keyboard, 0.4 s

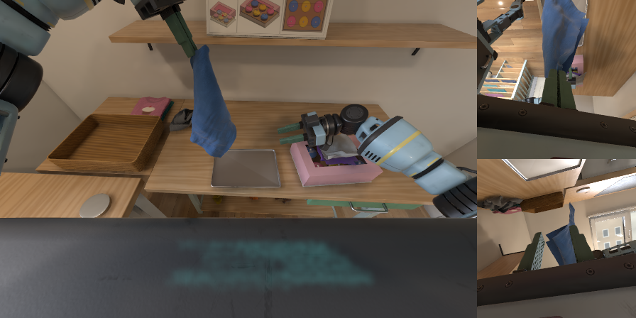R 150 381 398, -94 33 2, -1 1 -100, 40. L -107 130 412, 40 91 -13, 33 -1 94, 2. Base. Head 0 52. Camera 572, 0 79 62, 100 0 0

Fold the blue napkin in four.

L> d5 r1 i1 e11 j3 x2
